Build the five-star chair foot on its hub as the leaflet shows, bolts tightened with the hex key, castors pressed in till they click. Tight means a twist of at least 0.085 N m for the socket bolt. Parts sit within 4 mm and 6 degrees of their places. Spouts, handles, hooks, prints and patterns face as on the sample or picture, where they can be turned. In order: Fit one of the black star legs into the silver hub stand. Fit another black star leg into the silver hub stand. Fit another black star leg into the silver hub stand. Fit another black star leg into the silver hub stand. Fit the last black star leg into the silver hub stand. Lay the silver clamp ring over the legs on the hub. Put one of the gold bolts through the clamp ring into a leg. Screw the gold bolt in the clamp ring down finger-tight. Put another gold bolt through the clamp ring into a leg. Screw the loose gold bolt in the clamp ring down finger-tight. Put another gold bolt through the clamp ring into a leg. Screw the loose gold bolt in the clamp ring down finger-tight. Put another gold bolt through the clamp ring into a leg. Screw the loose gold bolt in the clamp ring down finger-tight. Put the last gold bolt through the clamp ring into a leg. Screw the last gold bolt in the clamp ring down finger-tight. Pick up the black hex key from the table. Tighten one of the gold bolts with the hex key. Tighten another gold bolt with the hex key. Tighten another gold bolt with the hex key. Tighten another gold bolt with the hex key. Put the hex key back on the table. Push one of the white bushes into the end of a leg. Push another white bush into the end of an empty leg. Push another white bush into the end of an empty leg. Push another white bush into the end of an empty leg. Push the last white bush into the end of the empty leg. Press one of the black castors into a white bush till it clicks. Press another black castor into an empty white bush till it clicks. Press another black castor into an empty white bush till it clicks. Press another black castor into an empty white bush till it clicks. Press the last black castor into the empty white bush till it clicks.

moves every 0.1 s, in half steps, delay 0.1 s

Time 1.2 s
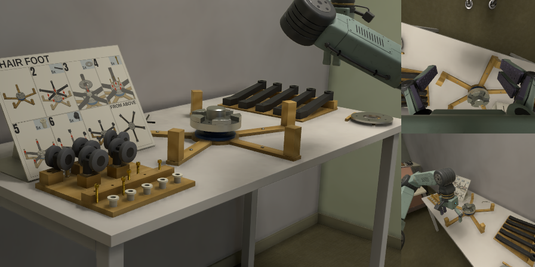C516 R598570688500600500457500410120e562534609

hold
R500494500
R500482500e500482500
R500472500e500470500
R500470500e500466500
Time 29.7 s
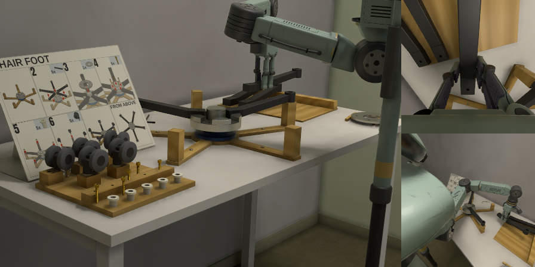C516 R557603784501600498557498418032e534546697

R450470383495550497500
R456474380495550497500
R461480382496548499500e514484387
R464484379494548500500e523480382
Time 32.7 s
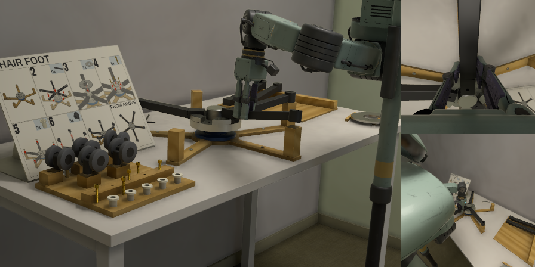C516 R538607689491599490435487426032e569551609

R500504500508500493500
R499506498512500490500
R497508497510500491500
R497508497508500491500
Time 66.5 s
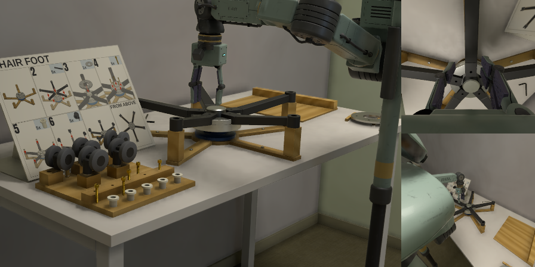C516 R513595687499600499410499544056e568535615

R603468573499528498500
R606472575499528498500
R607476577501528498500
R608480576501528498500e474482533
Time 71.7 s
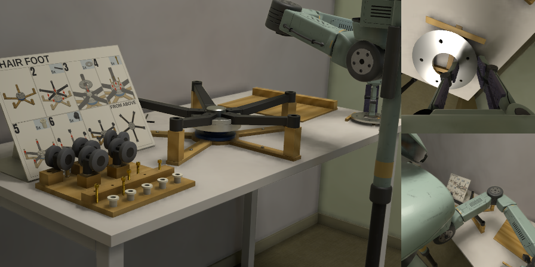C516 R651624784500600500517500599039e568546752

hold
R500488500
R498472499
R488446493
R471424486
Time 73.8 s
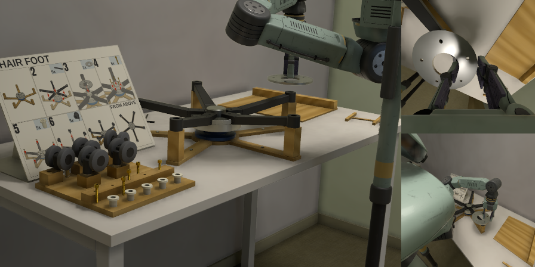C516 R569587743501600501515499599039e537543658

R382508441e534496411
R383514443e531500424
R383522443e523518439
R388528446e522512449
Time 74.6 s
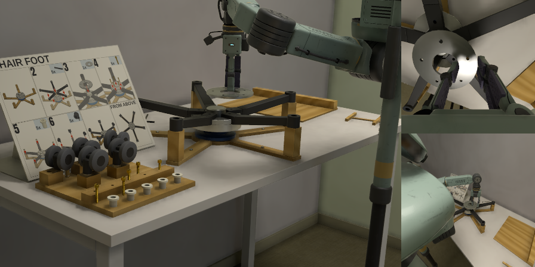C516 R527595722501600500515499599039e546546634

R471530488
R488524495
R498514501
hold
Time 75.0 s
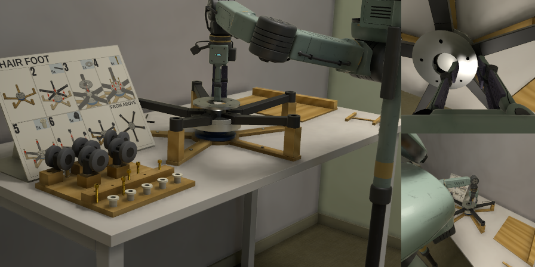C516 R519602718500600501514499599039e546550632

hold
R500496500
hold
hold
R500496500496500499500
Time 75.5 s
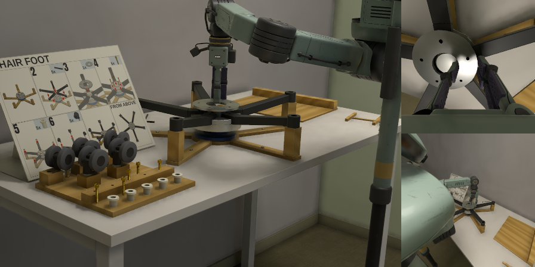C516 R519602718500600501514499599039e546550632

hold
hold
hold
R502498499
R502502499
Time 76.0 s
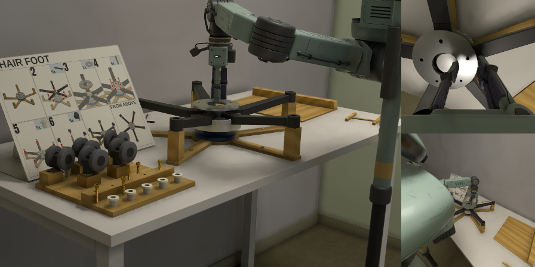C516 R519602718501600499514501599039e546550633

R502504499
R502504499
R500502500501500502500
R499500498504500501500
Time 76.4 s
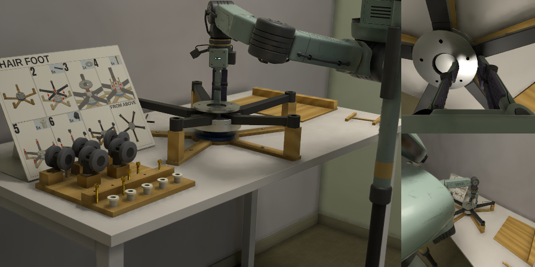C516 R519604718500600500514500599039e546550633

R499498498506500500500
R499496498506500498500
hold
R500498500
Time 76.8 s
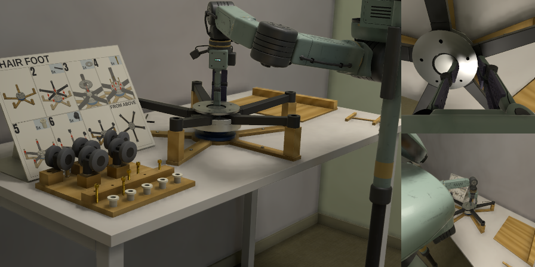C516 R519604718501600505514495599039e547552630

hold
hold
R502502499500500500510
R502502499500500500508
hold
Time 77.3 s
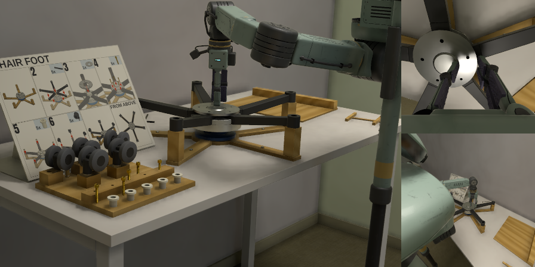C516 R519604718501600505514495599042e547552630

hold
hold
hold
R499488498
R498474494
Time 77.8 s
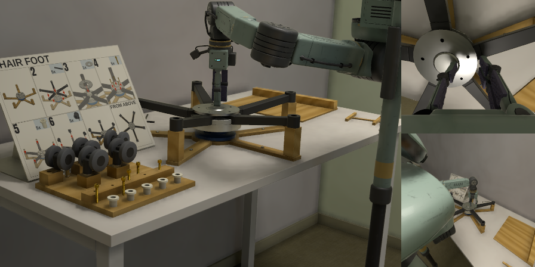C516 R520604718501600504514496599047e547552630

R491452476500498500500
R484440453
R474438420500496500500
R465446398500494500500
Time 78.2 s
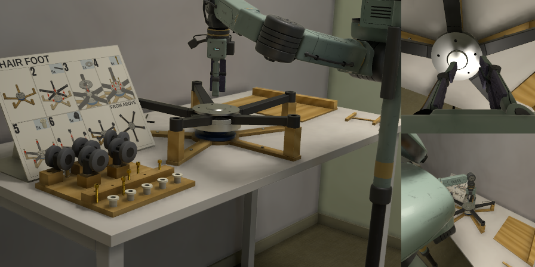C516 R516592709501600504513496599047e552548625

R461456384498494501500e561466446
R461464382498494501473e561466452
R459472379498494501500
R459482377498494501500
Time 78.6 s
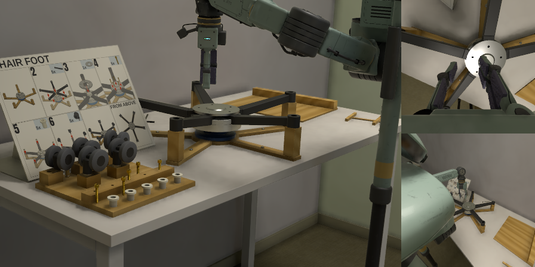C516 R509585688500600504509496600047e562543617

R457496377498496499500e543496468
R456504375496496499500e544482474
R459512377496494501500e537488478
R459518377496494501500
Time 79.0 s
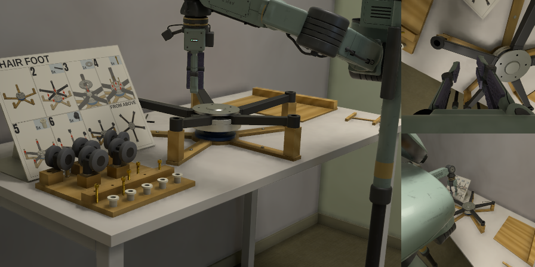C516 R501584662501600503505497600031e571542610

R459530379498494501500
R458538381498494501500
R461548384496494501500
R462556386496494501500
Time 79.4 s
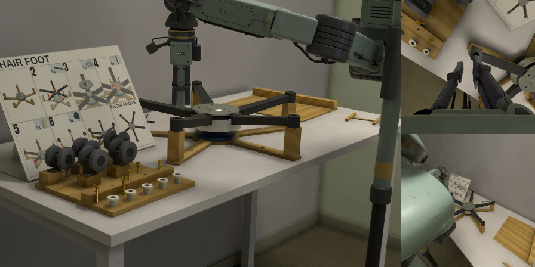C516 R492590637501600502501498600020e575545606

R461564391497494503500
R464566400
R472566421498496501500
R479562444
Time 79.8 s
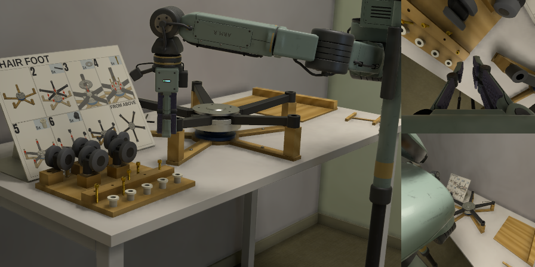C516 R485603616500600501498499600020e575552605

R486554469
R493538490
R498520501
hold
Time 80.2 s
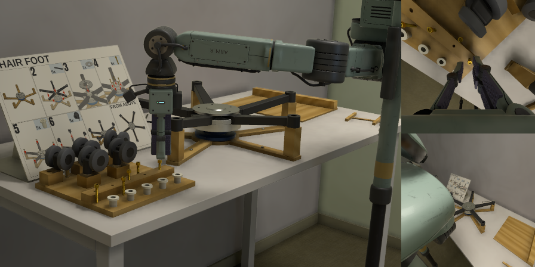C516 R483612610501600501497499600020e573557605

R500500500
R500500500498500501500
hold
hold
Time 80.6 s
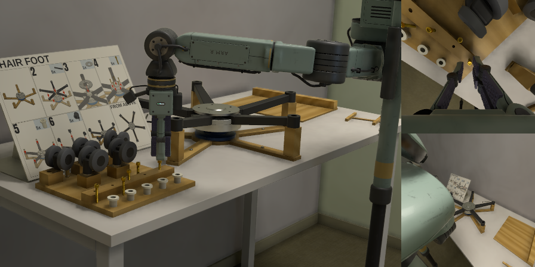C516 R483613610500600500497500600020e573557605

hold
R499508502
R497514503
R497518503
R498516501
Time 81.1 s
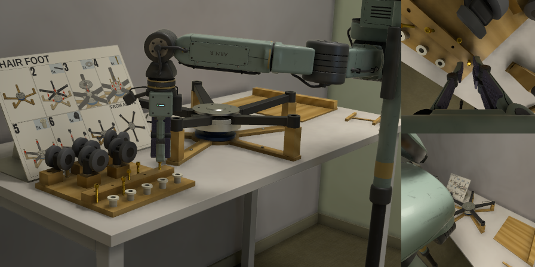C516 R483614610500600500497500600020e573558605

hold
hold
hold
R500500500501498502487
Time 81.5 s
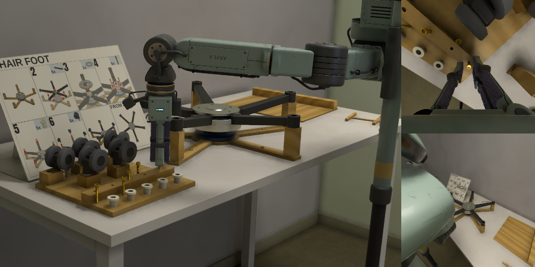C516 R483616610500600500497500600020e573559605

hold
R500500500500500500500
hold
hold
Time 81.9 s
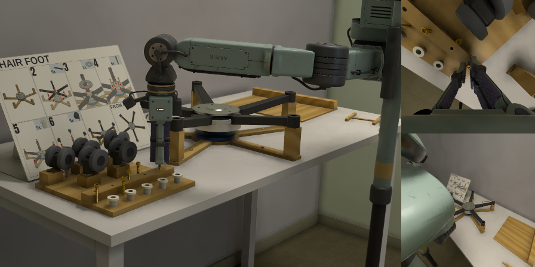C516 R483616610500600500496500600007e573559605

hold
hold
hold
R500488500
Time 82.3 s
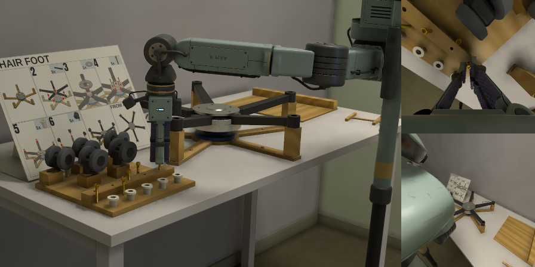C516 R483616610500600500496500600007e573559605

R501472502
R504444507
R512426519
R534424550500498500500
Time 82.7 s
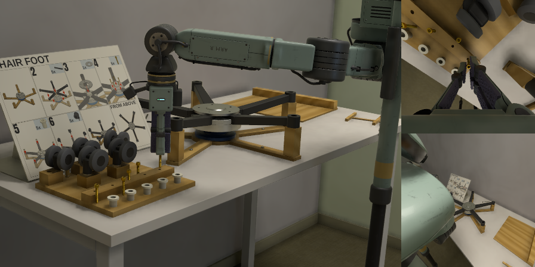C516 R484606612500600500496500600006e574554605

R553436580500494500500
R563448598
R565454604501494498500
R562460611501494498500
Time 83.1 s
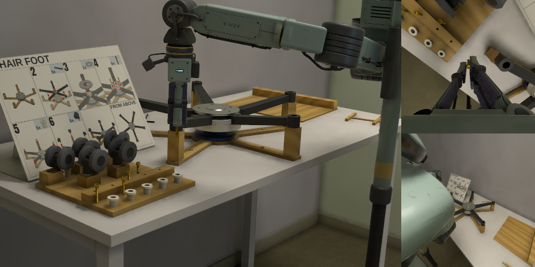C516 R494595627499600499494501600006e579548603

R558466616501494498500
R551474620502494499500e492482509
R546478624502494499500
R542482627502494499500
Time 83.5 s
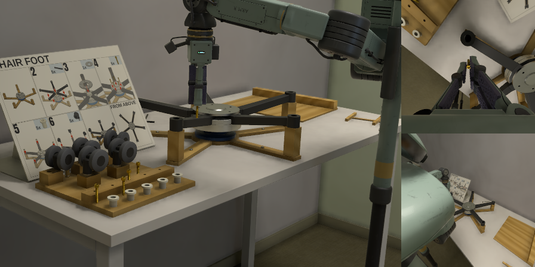C516 R505589651499600499489501599006e581543604

R539486628501494498500
R533490632501494498500
R527496632502494499500
R521504632502494499500
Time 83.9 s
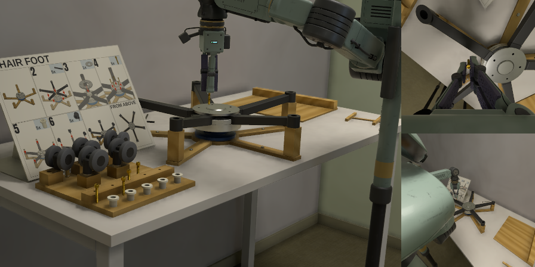C516 R512586677500600499485501599006e574537610

R514510629502494499500
R508516631502494499500
R503520622502494499500e420522574
R501522606e428536566
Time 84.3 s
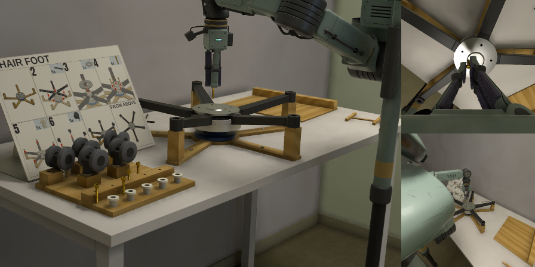C516 R515588704500600499481501598006e560533623

R499524582502496499500e447528553
R499524546
R500524521
R500516506
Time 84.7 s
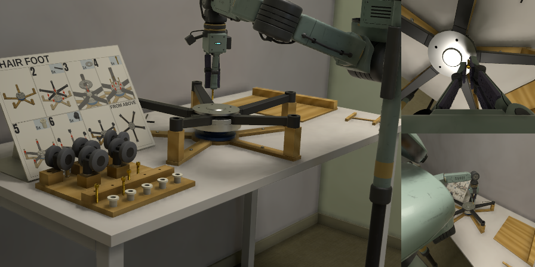C516 R515594718500600500478501598006e549538635

hold
hold
R499500498
hold
hold
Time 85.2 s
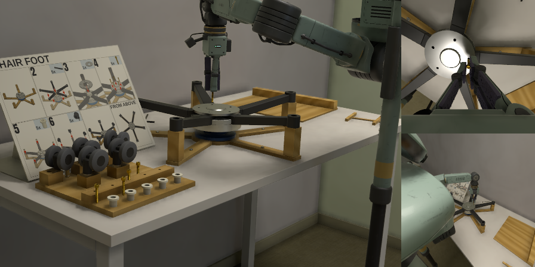C516 R515595719500600500478500598006e548539635

hold
R500502500
R498508501501500502500
R498510501
R500510500
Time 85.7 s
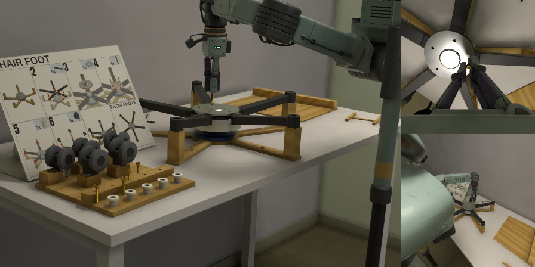C516 R515596718499600500479500598006e548539634

R500508500502500499500
R500506500
R500506500
R500508500
